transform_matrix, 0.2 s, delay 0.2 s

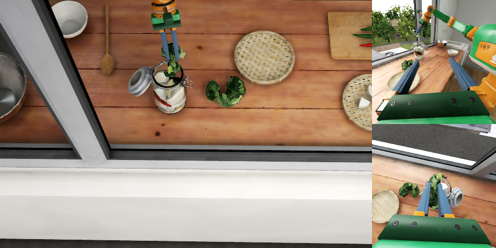R 448 -493 1111, 50 -30 -81, -58 -81 -6, 16. L 408 69 1100, -23 -97 -7, -96 21 15, 80. Camera 1081 -1009 2533, -29 26 -92, 69 72 -2
right matrix: 0.641 -0.583 0.499 0.448 -0.503 -0.810 -0.301 -0.493 0.580 -0.058 -0.813 1.111; gripper: 0.016
left matrix: 0.134 -0.965 -0.227 0.408 -0.102 0.215 -0.971 0.069 0.986 0.154 -0.070 1.100; gripper: 0.080

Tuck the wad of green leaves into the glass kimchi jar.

right matrix: 0.619 -0.663 0.422 0.446 -0.561 -0.749 -0.353 -0.520 0.550 -0.019 -0.835 1.090; gripper: 0.015
left matrix: 0.133 -0.964 -0.228 0.408 -0.102 0.216 -0.971 0.070 0.986 0.153 -0.069 1.100
